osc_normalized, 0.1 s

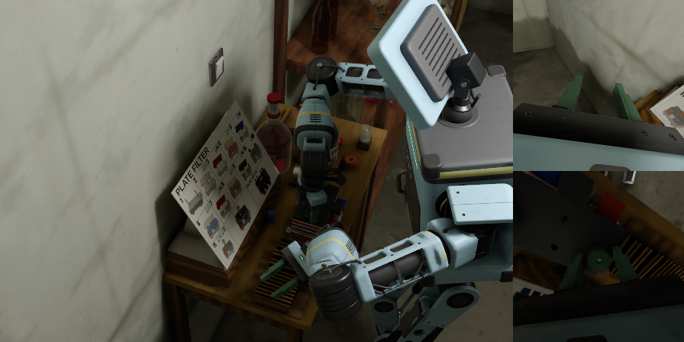R 339 -94 122, 0 0 -100, -37 93 0, 45. L 450 220 190, 80 47 -38, 50 -86 0, 50. Base. Camera 447 1156 1544, 3 -71 -71, -100 -4 0

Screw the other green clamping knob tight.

[0.001, -0.005, 0.001, 0.002, 0.007, 0.277, 0.18, 0.000, 0.000, 0.000, 0.000, 0.000, 0.000, 0.09, 0.000, 0.000, 0.000]
